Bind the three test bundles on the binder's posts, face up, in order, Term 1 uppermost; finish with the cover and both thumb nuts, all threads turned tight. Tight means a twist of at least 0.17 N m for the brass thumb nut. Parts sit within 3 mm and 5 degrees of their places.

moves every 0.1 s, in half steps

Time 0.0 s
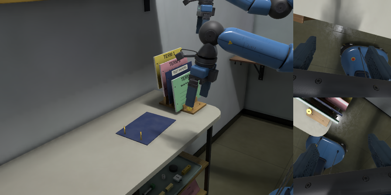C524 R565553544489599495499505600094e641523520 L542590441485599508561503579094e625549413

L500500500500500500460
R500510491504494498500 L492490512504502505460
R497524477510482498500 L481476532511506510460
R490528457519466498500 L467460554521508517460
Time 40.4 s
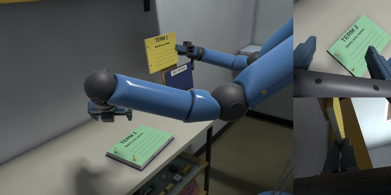C524 R533564544435465433575486435008e630584530 L472591421497572570600505500094e552567387

R472428470504498483500
R480438458505494470500
R490466434498496459500
R497494412491500455500
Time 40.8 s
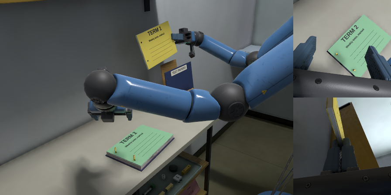C524 R528552534431482430572471436008e628585527 L472591421497572570600505500094e552567387

R499518403484504459500
R499534403479504466500
R498546408477504471500
R496552413475504473500
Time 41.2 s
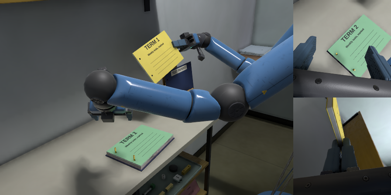C524 R527558513425493434557444440008e635593514 L472591421497572570600505500094e552567387

R492556416474504475500
R490560416474504475500
R487562419474504475500
R484564424472504476500
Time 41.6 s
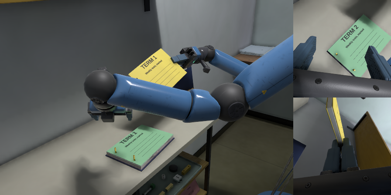C524 R525572494421495438542423452008e642598503 L472591421497572570600505500094e552567387

R480568427472504476500
R477570429472502478500
R473572432472502478500
R470572435472502476500
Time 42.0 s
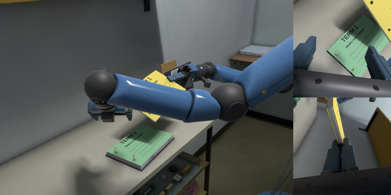C524 R519587478419496441526408470008e645600497 L472591421497572570600505500094e552567387

R465574439472502476500
R461574441472502476500
R461570448474500477500
R462564454476500479500
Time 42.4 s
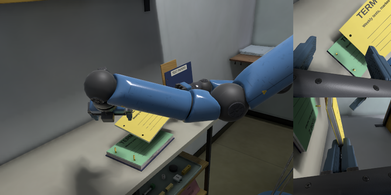C524 R511604465418499443508401490008e639598494 L472591421497572570600505500094e552567387

R469548466482500484500
R481532480487500491500
R490514492493500496500
hold
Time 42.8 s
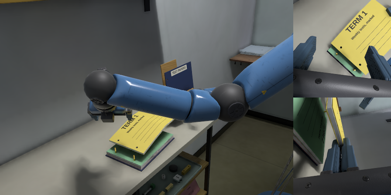C524 R506612460418501443499400500008e633595492 L472591421497572570600505500094e552567387

hold
hold
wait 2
R502496500
hold
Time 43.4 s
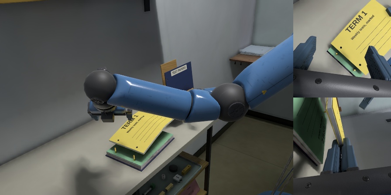C524 R506612460418501443499400500008e633595492 L472591421497572570600505500094e552567387

hold
hold
R494500493
R490502484
R487504479
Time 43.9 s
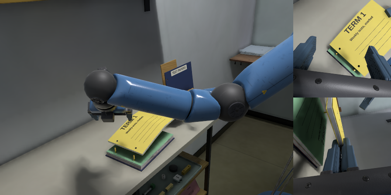C524 R505612458418501443499400500008e632595492 L472591421497572570600505500094e552567387

R489508480
R493508487
R499508496
R502510500
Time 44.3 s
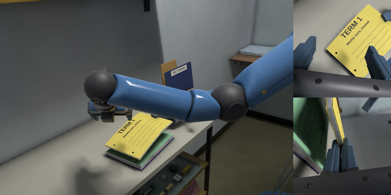C524 R503614455418501443499400500008e629593491 L472591421497572570600505500094e552567387

R502512501
R500512502
R500512502
hold
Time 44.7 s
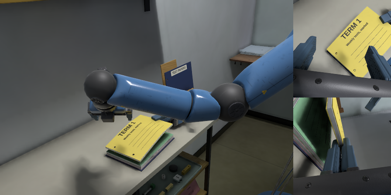C524 R504617456418501443499400500008e628593491 L472591421497572570600505500094e552567387

hold
hold
R502498500500500500519
hold
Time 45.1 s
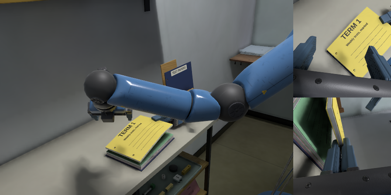C524 R504617456418501443499400500008e628593491 L472591421497572570600505500094e552567387

hold
hold
hold
R500500500
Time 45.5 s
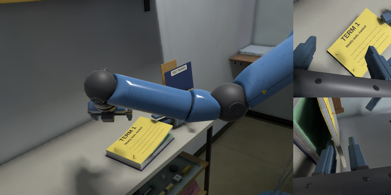C524 R504617456418501443499400500027e628593491 L472591421497572570600505500094e552567387

R500502500501498498500
R500504500504498493500
R500506500509500487500
R500506500511500485500
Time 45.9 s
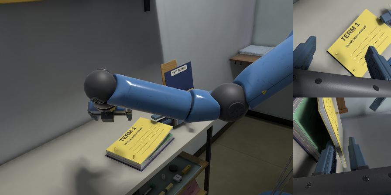C524 R504618456418507443494400496027e629593491 L472591421497572570600505500094e552567387

R500508502511500485500
R500510502510500483500
R500508502512500483500
R500506500513500485500
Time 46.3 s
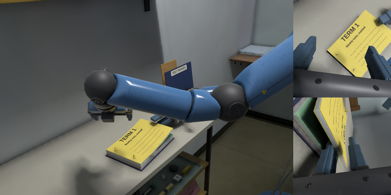C524 R504620456420522444482403487027e629593491 L472591421497572570600505500094e552567387

R506508507511502485500
R512506518507502488500
R523492529504500493500
R538472538502498500500
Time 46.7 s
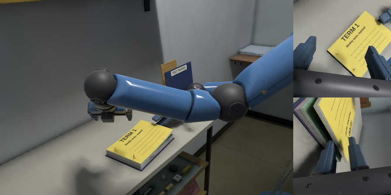C524 R506621460422533446473405481027e632595492 L472591421497572570600505500094e552567387

R550458548504494507487
R562454553510488518500
R570456559515484527500
R574462567518480533500
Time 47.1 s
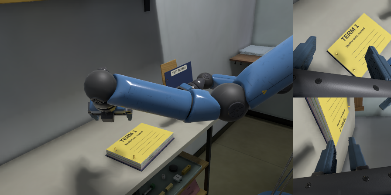C524 R519612471423528443486405473019e644599495 L472591421497572570600505500094e552567387

R575466571519480535500
R573472575517482537500
R572478577515484537500
R571482580515486537500
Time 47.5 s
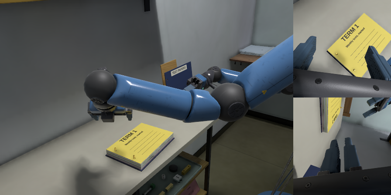C524 R536606488425516435515409460014e654602498 L472591421497572570600505500094e552567387

R570486584515488537500
R568488587516490539500
R564492587516490539500
R561496590516492539500
